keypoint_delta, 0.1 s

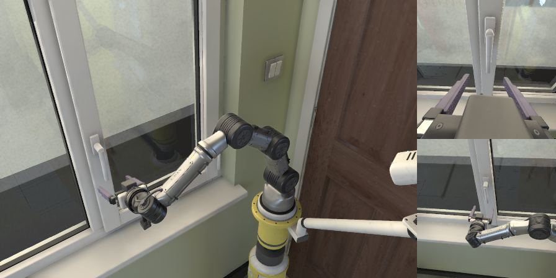R -282 818 857, -58 34 74, 80 7 60, 80. Camera 1908, 0 60 80, 100 0 0

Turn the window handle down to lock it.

R502500497500500501500499501
